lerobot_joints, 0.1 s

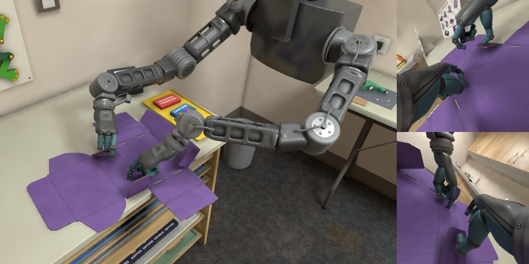R joints 52 8 -16 50 66 -64 -69, 744 -108 863, 29 26 -92, 37 86 35, 34, tips 15 13 110, 16 81 110, 6 44 74, -10 40 66. L joints 63 18 -71 73 39 -57 39, 681 16 825, 7 -4 -100, -95 31 -8, 0, tips 33 -78 95, 29 -110 121, 6 -40 64, -10 -37 59. Torso joints 281. Base. Camera 1106 613 1577, -57 -55 -61, -73 67 8
{"right_j1.pos": 51.9, "right_j2.pos": 8.4, "right_j3.pos": -16.3, "right_j4.pos": 49.8, "right_j5.pos": 65.9, "right_j6.pos": -64.0, "right_j7.pos": -69.3, "right_grip.pos": 36, "right_thumb_x.pos": 14.7, "right_thumb_y.pos": 12.8, "right_thumb_z.pos": 110.0, "right_index_x.pos": 15.5, "right_index_y.pos": 80.5, "right_index_z.pos": 110.4, "right_middle_x.pos": 6.2, "right_middle_y.pos": 43.7, "right_middle_z.pos": 74.4, "right_ring_x.pos": -10.0, "right_ring_y.pos": 40.3, "right_ring_z.pos": 66.2, "left_j1.pos": 62.7, "left_j2.pos": 18.4, "left_j3.pos": -71.1, "left_j4.pos": 73.4, "left_j5.pos": 38.6, "left_j6.pos": -56.6, "left_j7.pos": 39.2, "left_grip.pos": 0, "left_thumb_x.pos": 32.8, "left_thumb_y.pos": -78.2, "left_thumb_z.pos": 94.7, "left_index_x.pos": 28.9, "left_index_y.pos": -109.9, "left_index_z.pos": 121.4, "left_middle_x.pos": 5.7, "left_middle_y.pos": -40.0, "left_middle_z.pos": 63.6, "left_ring_x.pos": -10.1, "left_ring_y.pos": -37.5, "left_ring_z.pos": 58.6, "t1.pos": 281.2, "forward.pos": 0.0, "left.pos": 0.0, "turn_left.pos": 0.0}

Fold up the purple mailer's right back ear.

{"right_j1.pos": 51.2, "right_j2.pos": 7.7, "right_j3.pos": -15.6, "right_j4.pos": 49.0, "right_j5.pos": 67.5, "right_j6.pos": -63.5, "right_j7.pos": -72.0, "right_grip.pos": 36, "right_thumb_x.pos": 15.0, "right_thumb_y.pos": 13.3, "right_thumb_z.pos": 110.2, "right_index_x.pos": 15.5, "right_index_y.pos": 80.6, "right_index_z.pos": 110.3, "right_middle_x.pos": 6.2, "right_middle_y.pos": 43.8, "right_middle_z.pos": 74.8, "right_ring_x.pos": -10.0, "right_ring_y.pos": 40.6, "right_ring_z.pos": 66.7, "left_j1.pos": 62.6, "left_j2.pos": 17.8, "left_j3.pos": -71.5, "left_j4.pos": 72.3, "left_j5.pos": 39.8, "left_j6.pos": -57.8, "left_j7.pos": 38.3, "left_grip.pos": 1, "left_thumb_x.pos": 33.1, "left_thumb_y.pos": -77.8, "left_thumb_z.pos": 94.9, "left_index_x.pos": 28.3, "left_index_y.pos": -97.5, "left_index_z.pos": 125.2, "left_middle_x.pos": 5.7, "left_middle_y.pos": -40.0, "left_middle_z.pos": 63.5, "left_ring_x.pos": -10.0, "left_ring_y.pos": -37.3, "left_ring_z.pos": 58.6, "t1.pos": 280.8, "forward.pos": 0.0, "left.pos": 0.0, "turn_left.pos": 0.0}
